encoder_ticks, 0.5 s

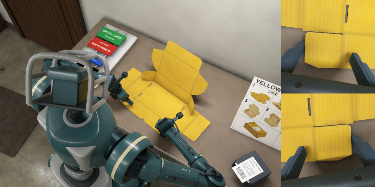R joints 47 53 -82 128 37 -74 -108, 360 -158 27, 32 12 -94, 12 -99 -8, 85. L joints 42 49 -75 126 37 -76 -115, 369 140 26, 31 -14 -94, -18 -98 8, 84. Torso joints 382. Base. Camera -171 -498 1366, 39 37 -84, 65 -76 -4
2584,2652,1114,3505,2464,1211,820,85,2529,2605,1192,3476,2471,1181,744,84,382,0,0,2048

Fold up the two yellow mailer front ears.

2461,2755,1156,3593,2198,1393,1047,64,2407,2703,1240,3566,2247,1376,950,63,382,0,0,2048
